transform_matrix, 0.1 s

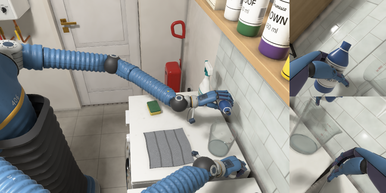R 1016 -268 39, 36 11 -93, 89 25 37, 29, tips 15 19 146, 23 59 143, 6 65 143, -10 57 138. L 1065 -9 179, 85 -6 -52, -52 3 -85, 37, tips 15 -14 146, 22 -67 140, 6 -66 142, -11 -73 138. Camera 628 -722 899, 4 76 -65, 100 -8 -3
right matrix: -0.273 0.892 0.359 1.016 0.962 0.252 0.105 -0.268 0.004 0.374 -0.927 0.039; gripper: 0.029; thumb: 0.015 0.019 0.146; index: 0.023 0.059 0.143; middle: 0.006 0.065 0.143; ring: -0.010 0.057 0.138
left matrix: -0.063 -0.522 0.851 1.065 -0.998 0.030 -0.056 -0.009 0.004 -0.852 -0.523 0.179; gripper: 0.037; thumb: 0.015 -0.014 0.146; index: 0.022 -0.067 0.140; middle: 0.006 -0.066 0.142; ring: -0.011 -0.073 0.138

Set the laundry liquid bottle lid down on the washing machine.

right matrix: -0.273 0.892 0.360 1.016 0.962 0.252 0.105 -0.268 0.003 0.375 -0.927 0.040; gripper: 0.013; thumb: 0.015 0.035 0.145; index: 0.022 0.051 0.140; middle: 0.006 0.053 0.137; ring: -0.010 0.056 0.137
left matrix: -0.060 -0.553 0.831 1.066 -0.986 -0.099 -0.137 -0.005 0.158 -0.827 -0.539 0.177; gripper: 0.023; thumb: 0.017 -0.047 0.144; index: 0.021 -0.052 0.136; middle: 0.006 -0.055 0.138; ring: -0.011 -0.067 0.136
